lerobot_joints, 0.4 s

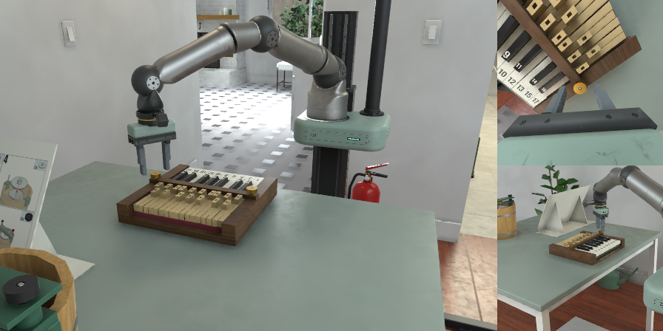R joints 21 63 -16 50 16 68 88, 664 -323 96, 1 0 -100, 84 -54 0, 53. Torso joints 492. Base. Camera 1494 266 464, -87 -34 -34, -37 93 0
{"j1.pos": 20.9, "j2.pos": 63.4, "j3.pos": -16.1, "j4.pos": 50.1, "j5.pos": 15.8, "j6.pos": 68.0, "j7.pos": 88.2, "grip.pos": 48, "t1.pos": 492.1, "forward.pos": 0.0, "left.pos": 0.0, "turn_left.pos": 0.0}

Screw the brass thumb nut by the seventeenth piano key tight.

{"j1.pos": 20.4, "j2.pos": 57.4, "j3.pos": -16.9, "j4.pos": 50.7, "j5.pos": 15.0, "j6.pos": 73.4, "j7.pos": 88.4, "grip.pos": 55, "t1.pos": 492.1, "forward.pos": 0.0, "left.pos": 0.0, "turn_left.pos": 0.0}
